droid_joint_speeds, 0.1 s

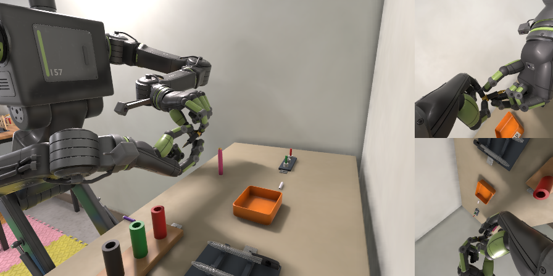R joints 22 21 -19 92 88 -60 107, 522 -32 955, 18 91 36, 28 30 -91, 22, tips 15 28 125, 24 65 125, 6 65 125, -10 40 67, -21 39 60. L joints 72 26 -98 113 -9 -75 81, 536 -5 955, 65 -1 -76, -71 36 -61, 0, tips 17 -35 106, 19 -55 107, 6 -45 63, -10 -43 56, -22 -41 51. Torso joints 418. Base. Camera 786 -435 1087, -47 84 -27, 88 48 -4

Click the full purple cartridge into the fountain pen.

[0.00, 0.00, 0.00, 0.00, 0.00, 0.00, 0.00, 0.77, 0.000, 0.000, 0.000, 0.000, 0.000, 0.000, 0.000, 0.000, 0.000, 0.000, 0.000, 0.000, 0.000, 0.000, 0.000, 0.00, 0.00, 0.00, 0.00, 0.00, 0.00, 0.00, 1.00, 0.000, 0.000, 0.000, 0.000, 0.000, 0.000, 0.000, 0.000, 0.000, 0.000, 0.000, 0.000, 0.000, 0.000, 0.000, 0.000, 0.000, 0.000, 0.00]
